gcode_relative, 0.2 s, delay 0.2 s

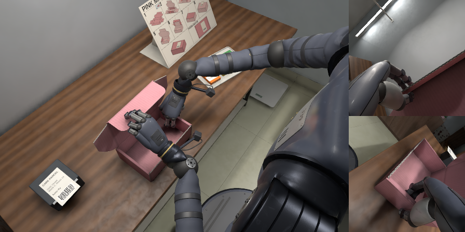R 486 -59 821, 12 -8 -99, -11 99 -10, 14, tips 16 33 124, 24 63 125, 6 62 123, -10 43 56, -22 41 51. L 515 108 1006, 95 1 -30, -30 -1 -95, 9, tips 15 -34 124, 24 -58 126, 4 -58 127, -10 -43 56, -22 -41 51. Base. Camera 136 355 1648, 36 -43 -83, -78 -63 -2

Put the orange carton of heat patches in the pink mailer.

T1 G91 G1 X0.4 Y-1.6 Z29.6 A0.5 B-0.2 C0.0 S65.6
T1 M100 (thumb) -0.5 -4.1 0.1
T1 M100 (index) 0.0 3.1 0.0
T1 M100 (middle) 0.0 1.8 0.2
T1 M100 (ring) 0.1 -1.2 2.3
T2 G91 G1 X1.6 Y2.3 Z10.6 A-0.2 B8.1 C0.1 S36.9
T2 M100 (index) -1.1 4.7 1.1
T2 M100 (middle) 0.4 4.7 1.2
T2 M100 (ring) 0.1 -0.3 -1.1
